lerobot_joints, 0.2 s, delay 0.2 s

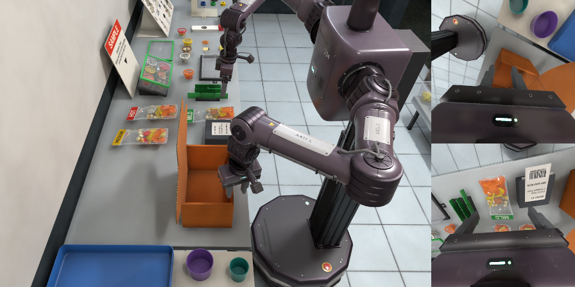R joints 108 67 -115 123 -76 -5 153, 406 -280 212, 10 -1 -100, 15 99 0, 110. L joints 107 70 -109 117 -80 6 62, 420 288 242, 3 -9 -100, 96 27 0, 36. Torso joints 819. Base. Camera 539 911 1078, -6 -70 -71, -100 7 2
{"right_j1.pos": 107.5, "right_j2.pos": 67.5, "right_j3.pos": -115.3, "right_j4.pos": 123.4, "right_j5.pos": -76.1, "right_j6.pos": -4.5, "right_j7.pos": 152.8, "right_grip.pos": 100, "left_j1.pos": 107.2, "left_j2.pos": 69.7, "left_j3.pos": -108.9, "left_j4.pos": 116.8, "left_j5.pos": -79.7, "left_j6.pos": 6.5, "left_j7.pos": 62.3, "left_grip.pos": 33, "t1.pos": 819.2, "forward.pos": 0.0, "left.pos": 0.0, "turn_left.pos": 0.0}

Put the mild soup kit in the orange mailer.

{"right_j1.pos": 107.6, "right_j2.pos": 67.9, "right_j3.pos": -115.2, "right_j4.pos": 123.9, "right_j5.pos": -76.2, "right_j6.pos": -4.7, "right_j7.pos": 153.0, "right_grip.pos": 100, "left_j1.pos": 107.3, "left_j2.pos": 70.0, "left_j3.pos": -108.9, "left_j4.pos": 117.3, "left_j5.pos": -79.9, "left_j6.pos": 6.4, "left_j7.pos": 62.4, "left_grip.pos": 33, "t1.pos": 819.2, "forward.pos": 26.1, "left.pos": -16.3, "turn_left.pos": 6.1}
